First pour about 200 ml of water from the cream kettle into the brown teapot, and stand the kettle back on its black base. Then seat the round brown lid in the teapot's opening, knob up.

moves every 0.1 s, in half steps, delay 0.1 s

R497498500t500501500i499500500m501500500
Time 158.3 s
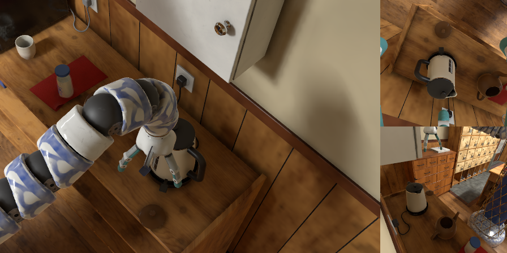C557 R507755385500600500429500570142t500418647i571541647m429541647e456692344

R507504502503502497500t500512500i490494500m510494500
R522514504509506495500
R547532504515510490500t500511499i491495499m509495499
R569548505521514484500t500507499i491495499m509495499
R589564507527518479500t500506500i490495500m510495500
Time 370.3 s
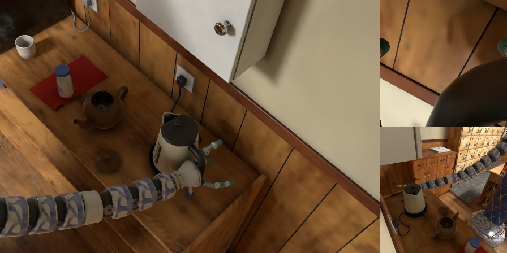C557 R561835430587506549452488587142t500421646i568539647m432540646e439815373

hold
hold
Rm500499500
hold
hold
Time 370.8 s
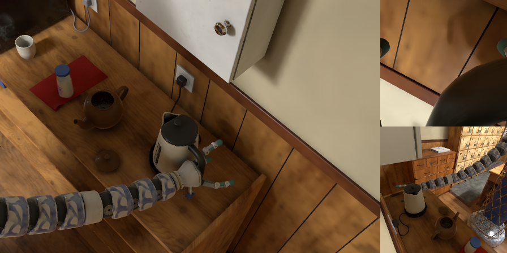C557 R561835430587506549452488587142t500421646i568539647m432539646e439815373

hold
Rm499500500
hold
hold
hold
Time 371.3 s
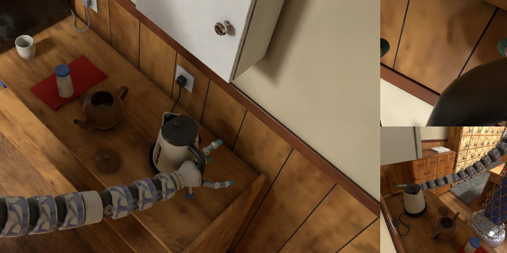C557 R561835430587506549452488587142t500421646i568539647m431539646e439815373

Rm500499501
hold
hold
hold
R497498500
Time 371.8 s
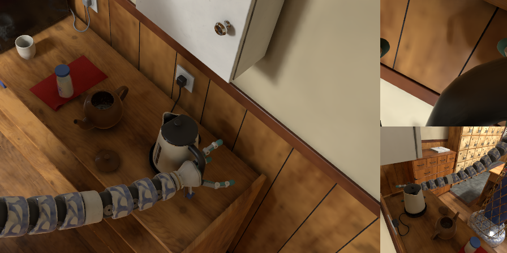C557 R561835430587506549452488587142t500421646i568539647m431539647e439815373

hold
Re510494491
hold
Rm501500499
R500490500e515482487
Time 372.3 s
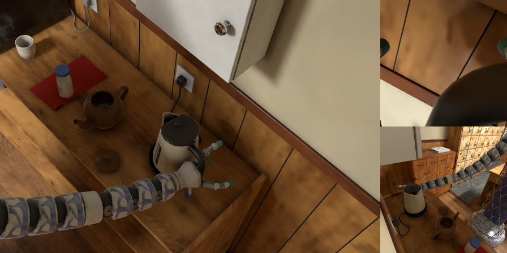C557 R561836430587506549452487587142t500421646i568539647m432539647e439815372

Re516480485
R500492500
R499494501m499501500e518478487
Re518476487
R499496499
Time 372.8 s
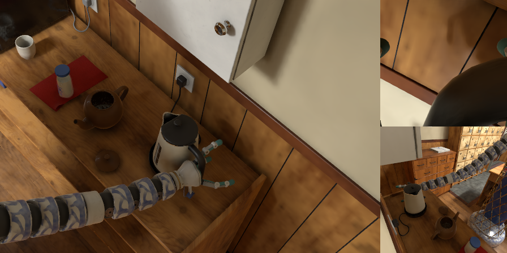C557 R561835430587505549452487587142t500421646i568539647m432540646e441812370

Re518476487
hold
Re522472483
hold
Rm500499501e524468482
